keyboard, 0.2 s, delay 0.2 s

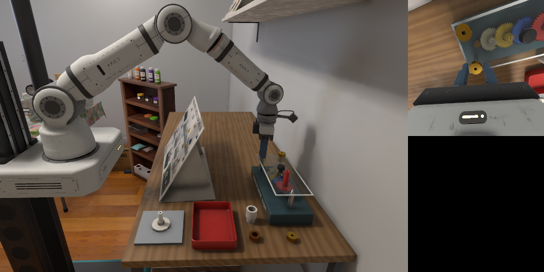R 221 401 794, 0 100 0, -18 0 -98, 33. Base. Camera 1324, 0 39 92, 100 -1 0

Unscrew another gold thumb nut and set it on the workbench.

> q1 x32
